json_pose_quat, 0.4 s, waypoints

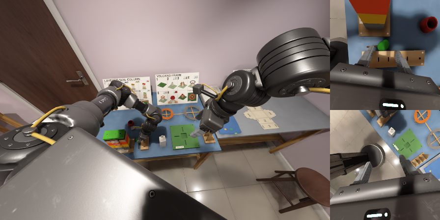R 373 35 482, -3 33 -94, 100 8 0, 74. L 363 375 84, -16 43 -89, 93 36 1, 58. Base. Head 28 50. Camera 119 36 840, 57 30 -77, 47 -88 0
{"right": {"position": [0.373, 0.035, 0.482], "rotation": [0.124, -0.668, -0.725, -0.113], "gripper": 0.074}, "left": {"position": [0.363, 0.375, 0.084], "rotation": [0.194, -0.549, -0.801, -0.138], "gripper": 0.058}, "base": [0.000, 0.000, 0.000], "head": [0.487, 0.871]}

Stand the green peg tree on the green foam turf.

{"left": {"position": [0.350, 0.400, 0.025], "rotation": [0.212, -0.546, -0.798, -0.145]}}
